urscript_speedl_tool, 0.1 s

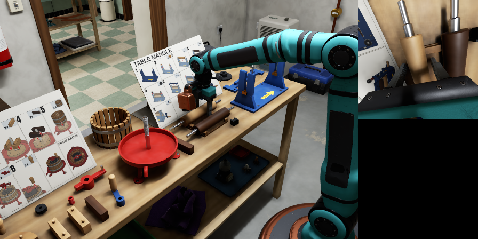R 73 734 1180, 0 100 0, 70 0 -71, 62. Base. Camera 765, -2 55 84, 100 4 0

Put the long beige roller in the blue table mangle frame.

speedl(in_tool([0.001, 0.004, 0.003, 0.00, 0.00, 0.00]), a=5)
rq_move(204)
set_base([0.000, 0.000, 0.00])
